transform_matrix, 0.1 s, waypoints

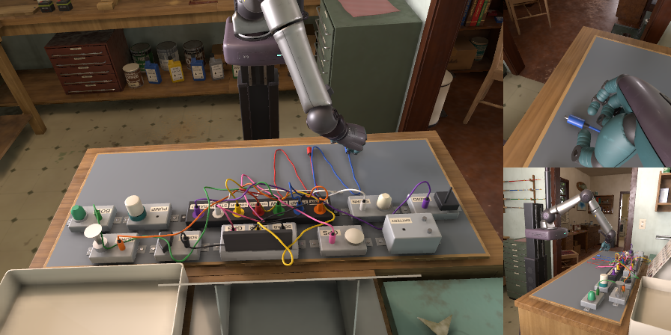R 428 266 967, -50 -8 -86, -3 100 -8, 11, tips 18 28 106, 18 65 107, 6 43 74, -10 40 66, -21 39 60. Base. Camera 1318 32 1708, -73 -5 -68, 0 100 -6
matrix: -0.864 -0.027 -0.502 0.428 0.017 0.996 -0.084 0.266 0.503 -0.081 -0.861 0.967; gripper: 0.011; thumb: 0.018 0.028 0.106; index: 0.018 0.065 0.107; middle: 0.006 0.043 0.074; ring: -0.010 0.040 0.066; little: -0.021 0.039 0.060
base: 0.000 0.000 0.000

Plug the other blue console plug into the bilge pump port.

matrix: -0.850 -0.063 -0.522 0.422 -0.023 0.996 -0.081 0.272 0.526 -0.057 -0.849 0.941; gripper: 0.012; thumb: 0.018 0.027 0.106; index: 0.017 0.066 0.107
base: 0.000 -0.001 0.000
